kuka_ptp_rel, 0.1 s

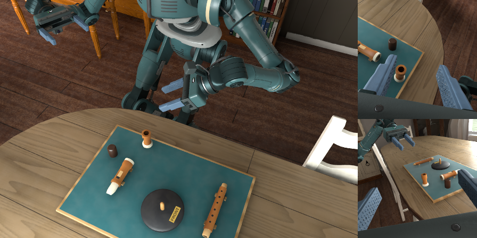R joints 10 33 8 121 -69 74 -50, 391 -150 250, 20 98 -7, 98 -19 7, 110. L joints 10 57 11 120 -80 77 -30, 423 257 221, 40 -73 -56, -87 -50 2, 58. Torso joints 304. Base. Camera 870 597 846, -51 -34 -79, -56 83 1

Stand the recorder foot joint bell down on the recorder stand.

L: PTP_REL {A1 0.33, A2 -1.03, A3 -2.95, A4 -2.55, A5 -1.14, A6 -0.21, A7 -3.68}
